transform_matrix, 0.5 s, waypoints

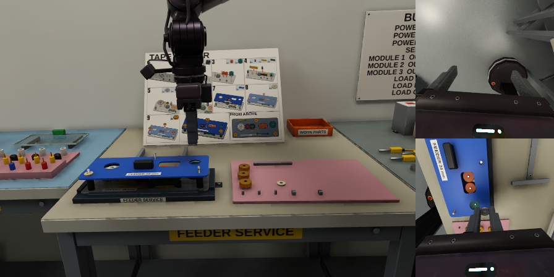R 441 -187 100, -1 0 -100, 64 -77 0, 17. L 487 355 157, 0 0 -100, 0 -100 0, 110. Base. Camera -14 278 307, 63 -71 -31, -76 -65 -4
right matrix: 0.769 0.639 -0.006 0.441 0.639 -0.769 0.000 -0.187 -0.004 -0.004 -1.000 0.100; gripper: 0.017
left matrix: 1.000 0.000 -0.003 0.487 0.000 -1.000 -0.001 0.355 -0.003 0.001 -1.000 0.157; gripper: 0.110
base: 0.000 0.000 0.000

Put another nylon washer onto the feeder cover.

right matrix: 0.768 0.640 0.000 0.510 0.640 -0.768 -0.002 -0.132 -0.001 0.001 -1.000 0.100; gripper: 0.000
left matrix: 1.000 0.000 -0.003 0.486 0.000 -1.000 -0.004 0.355 -0.003 0.004 -1.000 0.158
